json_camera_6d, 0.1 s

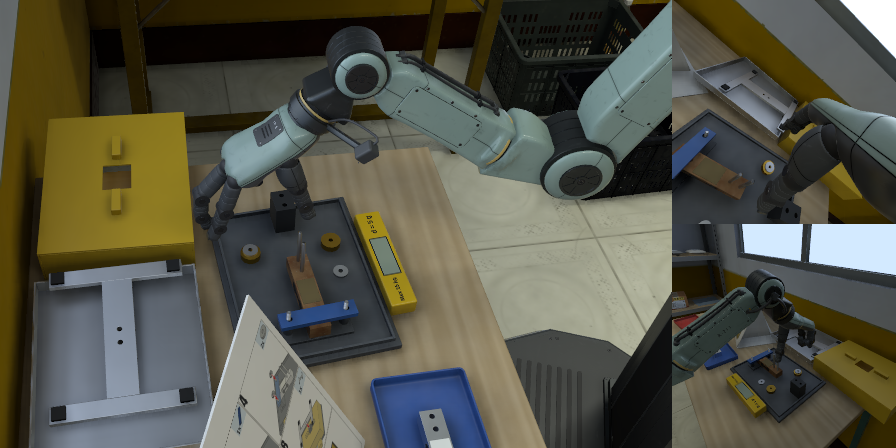R -106 -9 1121, -8 67 74, -96 15 -24, 115, tips 20 -13 148, 30 120 151, 8 126 150, -13 48 79. Base. Camera 951, 8 -67 -74
{"arm": {"position": [-0.106, -0.009, 1.121], "rotation": [0.275, 0.728, -0.629, -0.958, 0.150, -0.245], "gripper": 0.115, "thumb": [0.020, -0.013, 0.148], "index": [0.030, 0.120, 0.151], "middle": [0.008, 0.126, 0.150], "ring": [-0.013, 0.048, 0.079]}, "base": [0.000, 0.000, 0.000]}

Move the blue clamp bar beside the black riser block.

{"arm": {"position": [-0.078, 0.017, 1.098], "rotation": [0.275, 0.727, -0.629, -0.958, 0.153, -0.242], "gripper": 0.115, "thumb": [0.020, -0.013, 0.148], "index": [0.031, 0.125, 0.149], "middle": [0.008, 0.126, 0.150], "ring": [-0.013, 0.049, 0.079]}, "base": [0.000, 0.000, 0.000]}
